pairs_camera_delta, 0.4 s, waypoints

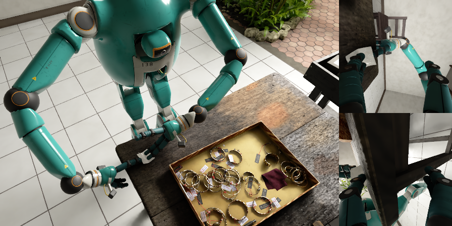R -152 235 900, 69 4 72, -51 74 44, 126, tips 0 -74 145, 12 71 147, -12 71 146. L -91 121 818, -85 50 -17, -15 -54 -83, 126, tips 0 75 146, 12 -74 147, -12 -74 147. Camera 1603, 0 -62 -78

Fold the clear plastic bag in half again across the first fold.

R: position x=+0 y=-2 z=-3 rotation rx=-0.1 ry=-0.2 rz=+0.2 grip=-2 thumb thumb_x=+0 thumb_y=+5 thumb_z=+1 index index_x=+0 index_y=+0 index_z=+0 middle middle_x=+0 middle_y=+0 middle_z=+1 | L: position x=+3 y=-8 z=-7 rotation rx=+0.2 ry=+0.3 rz=+0.2 thumb thumb_x=+0 thumb_y=+0 thumb_z=+0 index index_x=+0 index_y=+0 index_z=-1 middle middle_x=+0 middle_y=-1 middle_z=-1
